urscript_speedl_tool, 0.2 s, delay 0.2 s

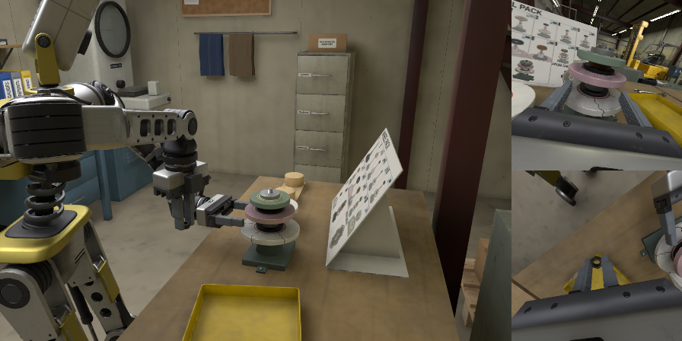R -153 376 779, 0 100 0, 61 0 79, 18. L -23 439 947, 91 -5 -42, -42 0 -91, 86. Base. Camera 544, 0 32 95, 100 1 0

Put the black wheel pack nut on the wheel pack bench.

speedl(in_tool([0.000, -0.012, 0.224, -0.01, -0.01, 0.68]), a=5) # right
rq_move(255) # right
speedl(in_tool([-0.001, -0.002, 0.087, 0.00, 0.00, 0.00]), a=5) # left
rq_move(56) # left
set_base([0.000, 0.000, 0.00])
